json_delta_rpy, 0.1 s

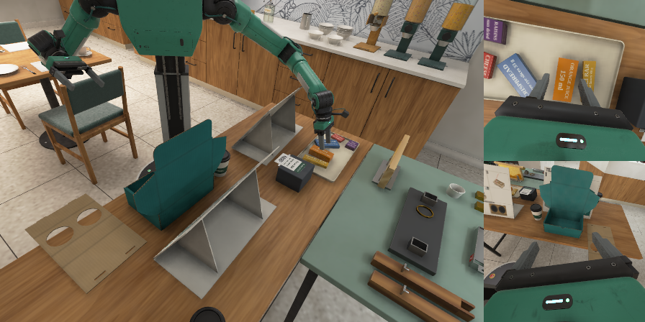R 405 -250 1111, 56 69 -45, 83 -50 26, 110. L 432 705 855, 24 24 -94, 69 -72 0, 60. Base. Camera 1345 119 1529, -76 17 -63, 15 99 8

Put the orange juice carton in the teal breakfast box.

{"right": {"position": {"x": 0.1, "y": 0.9, "z": 0.2}}, "left": {"position": {"x": 0.0, "y": 1.0, "z": -0.9}}}
